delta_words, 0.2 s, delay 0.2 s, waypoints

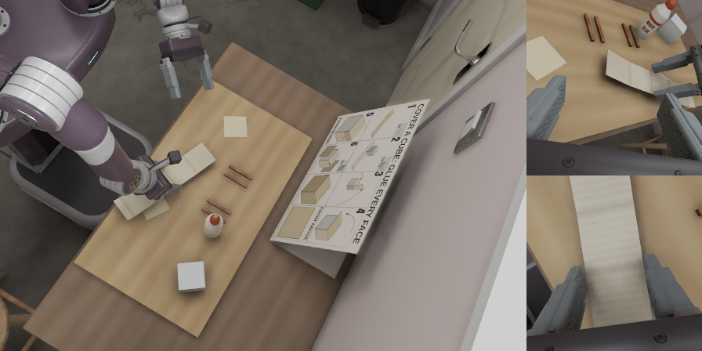R -66 1091 362, 35 89 30, 64 1 -77, 59. L -15 1004 568, 30 50 -81, -75 -40 -53, 94. Base. Camera 1136, 15 93 33, 99 -16 0

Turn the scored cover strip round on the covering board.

R right 16 up 1 away 28 tipaway 1 ccw 9 close 3 L left 1 near 1 tipaway 0 B501500500
